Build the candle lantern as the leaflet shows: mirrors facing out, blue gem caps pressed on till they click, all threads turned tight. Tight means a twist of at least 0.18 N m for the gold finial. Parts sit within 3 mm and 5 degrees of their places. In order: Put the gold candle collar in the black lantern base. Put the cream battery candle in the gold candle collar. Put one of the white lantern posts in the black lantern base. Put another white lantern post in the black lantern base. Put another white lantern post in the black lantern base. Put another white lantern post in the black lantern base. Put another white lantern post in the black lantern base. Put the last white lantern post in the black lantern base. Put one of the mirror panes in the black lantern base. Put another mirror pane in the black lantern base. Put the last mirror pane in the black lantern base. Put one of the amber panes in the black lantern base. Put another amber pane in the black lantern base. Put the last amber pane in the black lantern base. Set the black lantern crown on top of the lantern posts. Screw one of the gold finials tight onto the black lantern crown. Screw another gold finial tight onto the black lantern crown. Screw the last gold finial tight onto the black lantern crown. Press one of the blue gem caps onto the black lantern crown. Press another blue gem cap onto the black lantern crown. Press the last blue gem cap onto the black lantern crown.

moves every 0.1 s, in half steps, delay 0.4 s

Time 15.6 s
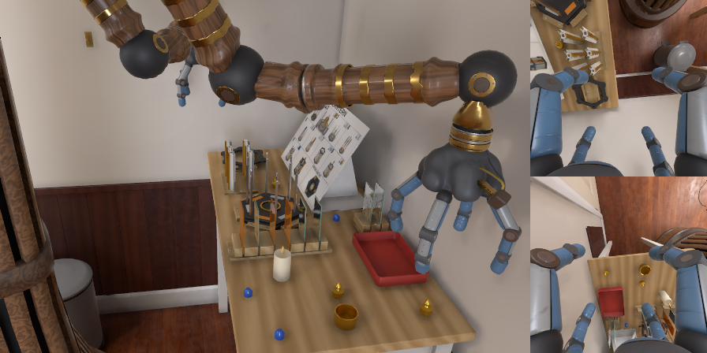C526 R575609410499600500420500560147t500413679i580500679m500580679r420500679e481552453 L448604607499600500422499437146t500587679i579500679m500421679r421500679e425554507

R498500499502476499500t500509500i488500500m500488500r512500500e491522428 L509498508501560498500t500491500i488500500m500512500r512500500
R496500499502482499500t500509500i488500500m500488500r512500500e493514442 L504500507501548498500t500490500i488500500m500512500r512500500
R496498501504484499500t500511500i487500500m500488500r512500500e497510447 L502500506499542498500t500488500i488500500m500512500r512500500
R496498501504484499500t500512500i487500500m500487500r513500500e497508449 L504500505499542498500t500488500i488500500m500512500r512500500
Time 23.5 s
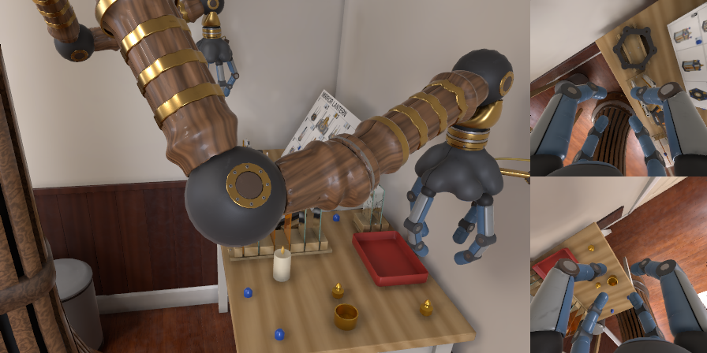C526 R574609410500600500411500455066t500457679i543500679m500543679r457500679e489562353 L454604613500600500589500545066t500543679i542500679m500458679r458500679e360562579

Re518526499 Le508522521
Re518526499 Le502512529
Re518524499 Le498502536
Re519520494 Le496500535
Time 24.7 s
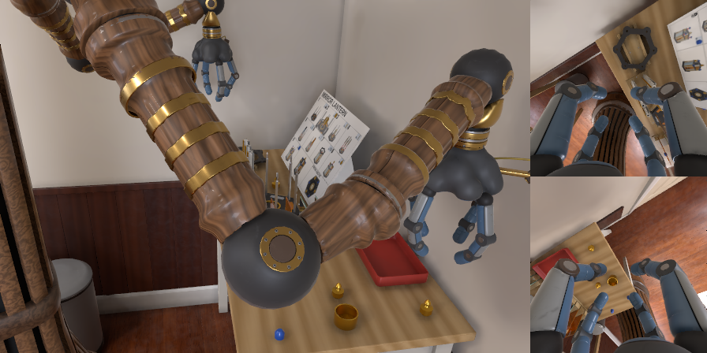C526 R574609409500600500411500455066t500457679i543500679m500543679r457500679e500576346 L454604613500600500589500545066t500543679i542500679m500458679r458500679e359571595

Re520506490 Le506506519
Re518506490 Le505504517
Re515504494 Le505502515
Re511502495 Le503502512
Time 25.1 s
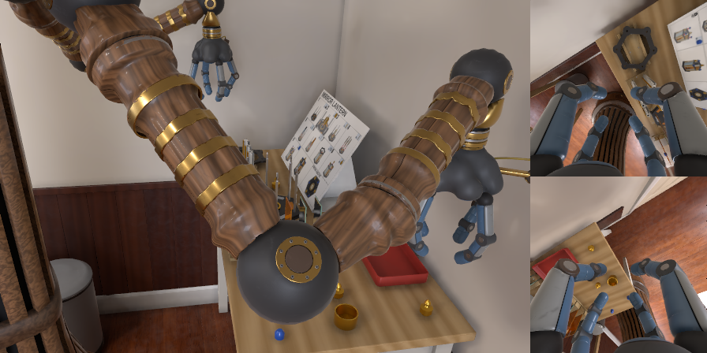C526 R574609410500600500411500455066t500457679i543500679m500543679r457500679e504577343 L454604613500600500589500545066t500543679i542500679m500458679r458500679e358573600

R498500499e510502497 Le505502509
Re508502498 Le504502507
hold
Re506500500 Le504500505
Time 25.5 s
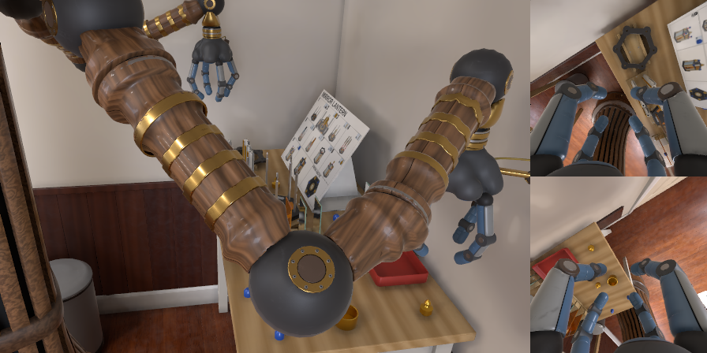C526 R574609409500600500411500455066t500457679i543500679m500543679r457500679e507578341 L454604613500600500589500545066t500543679i542500679m500458679r458500679e358574603

hold
hold
hold
hold
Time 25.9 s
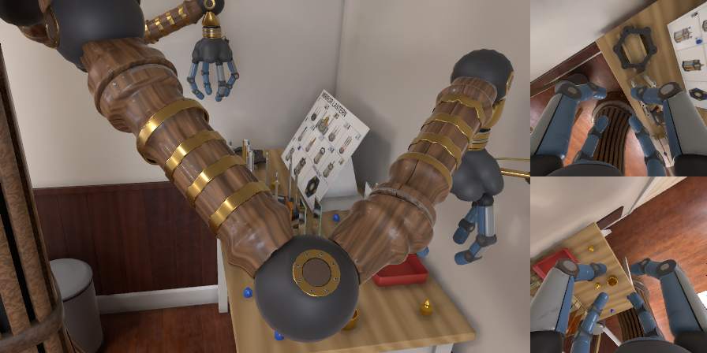C526 R574609409500600500411500455066t500457679i543500679m500543679r457500679e508578340 L454604613500600500589500545066t500543679i542500679m500458679r458500679e358574604

R489498505e503496497
R476504511e501488489
R460530520500502500500e491480476
R446560529e485470465
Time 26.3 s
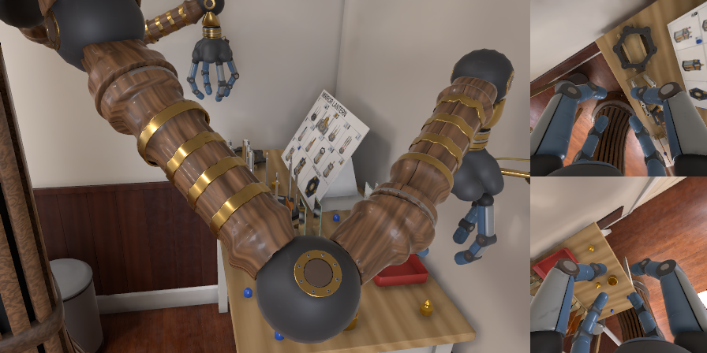C526 R574609409500600500411500455066t500457679i543500679m500543679r457500679e508578340 L454604613500600500589500545066t500543679i542500679m500458679r458500679e358574604

R437582533e489458462
R433594534502502499500e494456466
R431598535e490494486
R433598534e479538506
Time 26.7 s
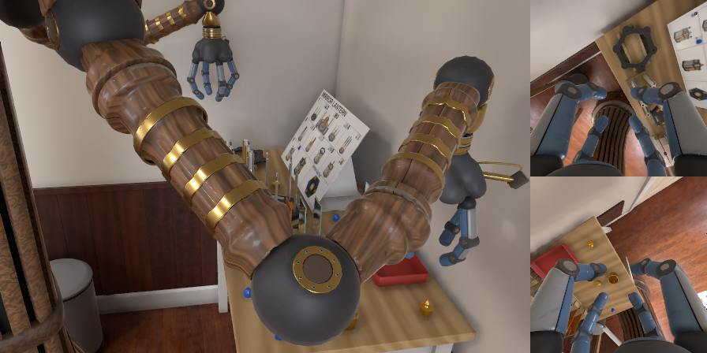C526 R567616414500600499410500456066t500457679i543500679m500543679r457500679e506574334 L454604613500600500589500545066t500543679i542500679m500458679r458500679e359574604

R439598533502502499500
R444594529
R455586524
R467572516 L498500499
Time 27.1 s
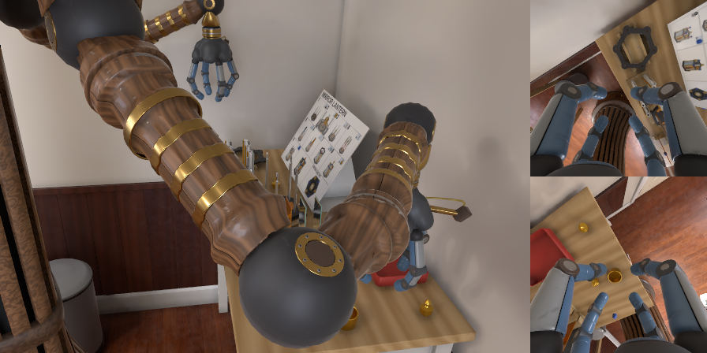C526 R552638422500600499410500457066t500457679i543500679m500543679r457500679e502573331 L454604613500600500589500545066t500543679i542500679m500458679r458500679e359574604

R481544508
R492518502
R498506501
hold
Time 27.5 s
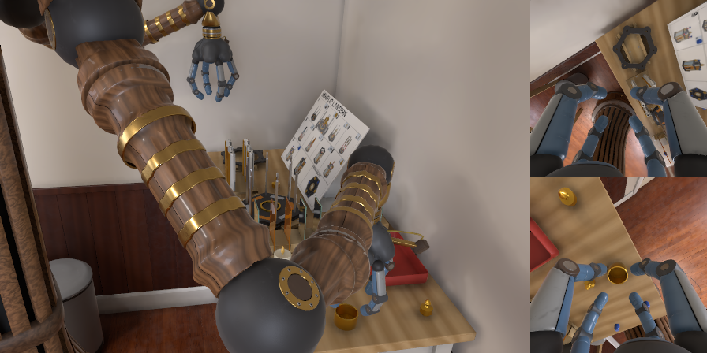C526 R543658427500600500409500458066t500457679i543500679m500543679r457500679e497583333 L454604613500600500589500545066t500543679i542500679m500458679r458500679e359574604

hold
R498498499
hold
hold
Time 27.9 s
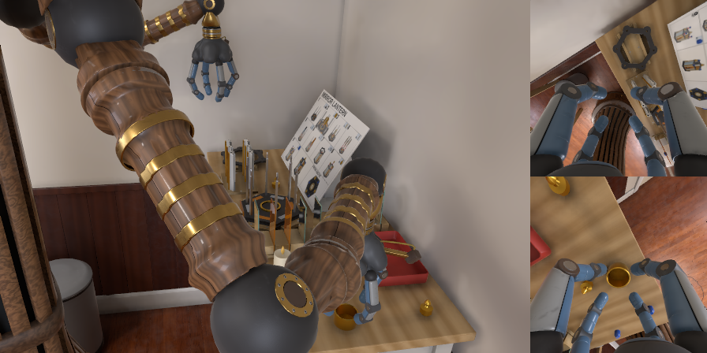C526 R542660428500600500409500458066t500457679i543500679m500543679r457500679e497584334 L454604613500600500589500545066t500543679i542500679m500458679r458500679e358574604

R500512500
R502526499501500502500
R500528500
R499524498
R499514498
hold
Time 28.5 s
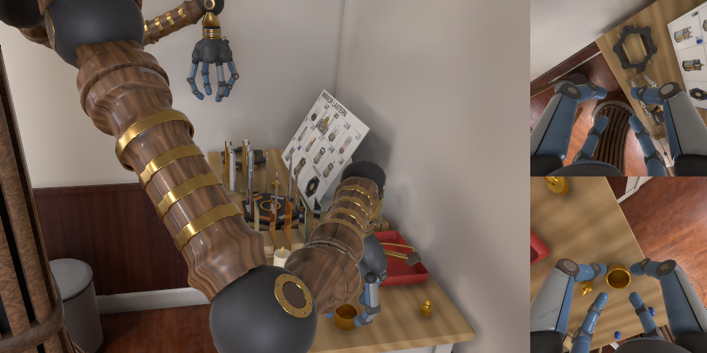C526 R542664428500600500409500458066t500457679i543500679m500543679r457500679e497585334 L454604613500600500589500545066t500543679i542500679m500458679r458500679e358574604

hold
Rt500503500i496500500m500497500r503500500
Rt500505500i494500500m500495500r505500500
Rt500505500m500495500r505500500
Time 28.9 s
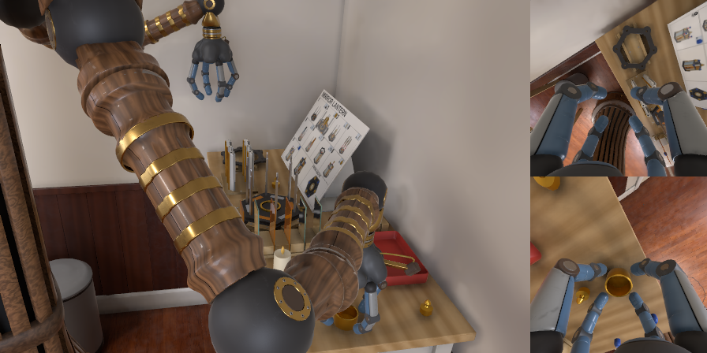C526 R542667428499600500409500458066t500457679i543500679m500543679r457500679e496586335 L454604613500600500589500545066t500543679i542500679m500458679r458500679e358574604

Rt500505500i494500500m500495500r505500500
Rt500505500i494500500m500495500r505500500
Rt500505500i494500500m500495500r505500500
R498498501t500505500i494500500m500495500r505500500
Rt500505500i494500499m500495500r505500500
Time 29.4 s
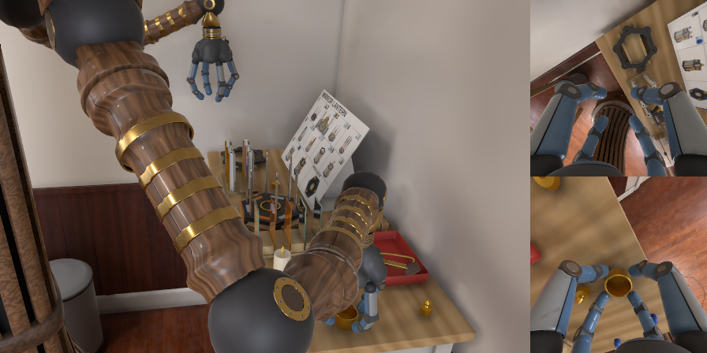C526 R542667428499600500409500458055t500463679i537500679m500538679r462500679e496586335 L454604613500600500589500545066t500543679i542500679m500458679r458500679e358574604

Rt500501500i497500499m500499500r501500500
Rt500506497i489500495m500491496r509500496
Rt500512494i481500491m500483492r518500492
Rt500516492i476500488m500477489r524500488
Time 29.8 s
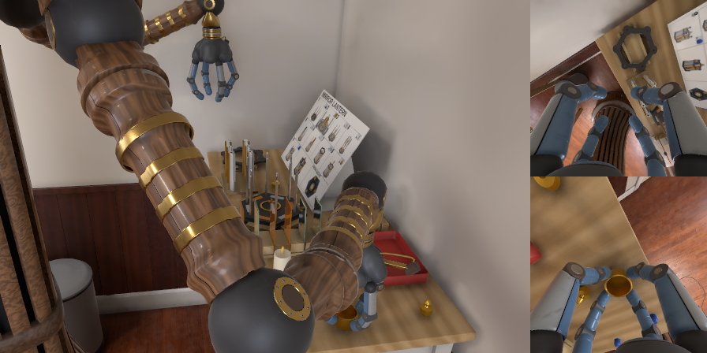C526 R542667428500600500409500458046t500468680i532500680m500533680r466500680e496586335 L454604613500600500589500545066t500543679i542500679m500458679r458500679e358574604

R498494499m500478489r523500489
R498478501i477499488r522500489e505500503
R497456503t500514493e509494503
R492430517500502500500e521488508
R487412533500504500500
R480414552500508500500
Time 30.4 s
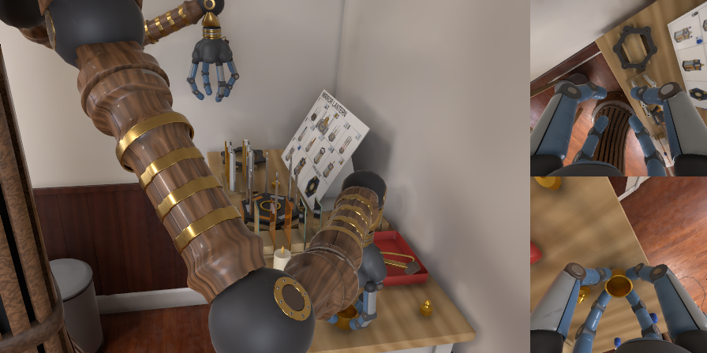C526 R542665428499600500409500458043t500469678i531501679m500532678r468500679e496586335 L454605613500600500589500546066t500543679i542500679m500458679r458500679e359574604

R474422568498510501500e567476545
R470432582498510501500e584464558
R467442591500512500500e587458568
R464452596501512502500e585464581
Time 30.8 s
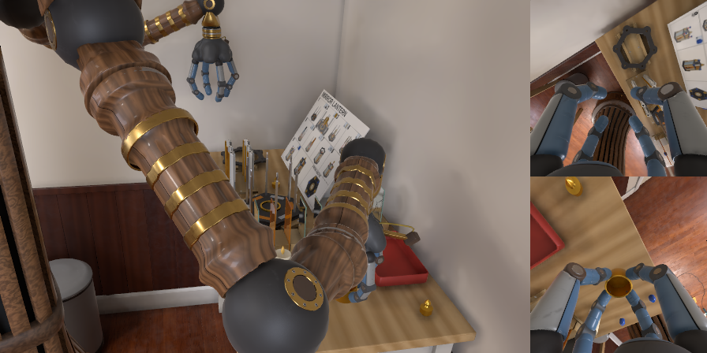C526 R540648435500600500408500461043t500469678i531500679m500532678r468500679e502583337 L454604613500600500589500545066t500543679i542500679m500458679r458500679e359574604

R461460599501512502500e582460593
R460466604500514500500e576464601
R459470606502514499500e560486610
R459474606502514501500e555476615
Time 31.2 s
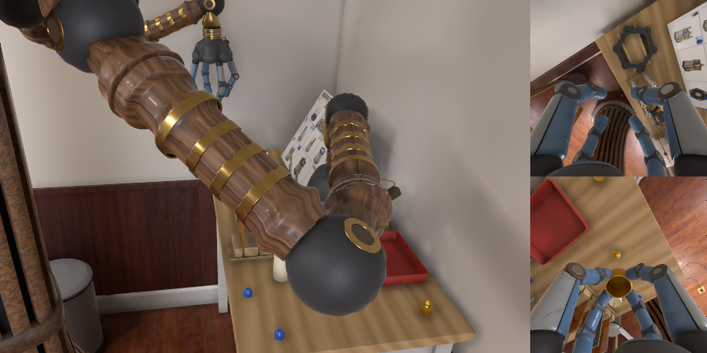C526 R533635455500600499405500469043t500469678i531500679m500532678r468500679e520574352 L454605613500600500589500545066t500543679i542500679m500458679r458500679e359574604

R459476606501514502500e552466618
R461476608502514499500e535484623
R459478608502516499500e520500623
R459476606502516499500e511500622
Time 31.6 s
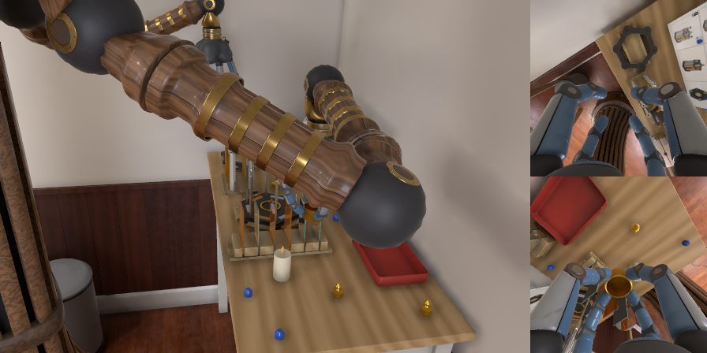C526 R524628479500600499402500480043t500469678i531500679m500532678r468500679e536568376 L454605613500600500589500545066t500543679i542500679m500458679r458500679e359574604

R459476606502514499500e505496622
R460476606502514499500e504478620
R460476606502514499500e506452617
R462476603502514499500e496458612
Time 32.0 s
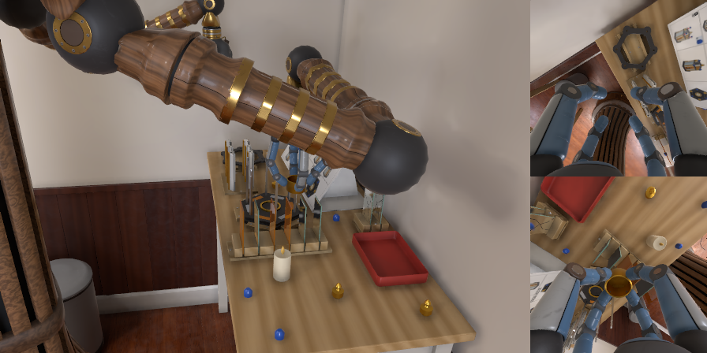C526 R516623503500600499400500492043t500469678i531500679m500532678r468500679e541565404 L454605613500600500589500546066t500543679i542500679m500458679r458500679e358574604

R465482594502512499500e484480601
R473502571504510501500e481500570
R484526544504506499500
R495554518
